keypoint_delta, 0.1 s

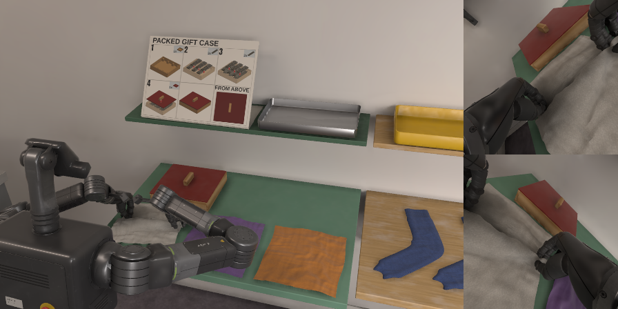R -248 1014 1259, 0 100 1, 21 -1 98, 0, tips 16 42 122, 21 56 125, 4 57 124, -12 53 122, -27 55 109. L -436 1011 1314, 0 100 1, -41 1 -91, 0, tips 13 -48 123, 21 -55 126, 4 -59 124, -12 -53 122, -28 -55 110. Base. Camera 1788, -2 50 86, 100 5 0

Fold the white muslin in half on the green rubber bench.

R500500500t501510496i500493498m500498499r500500500l500500500 L499494496479501453521500548t501540503i501470501m500474502r499467501l499469500 B500500500
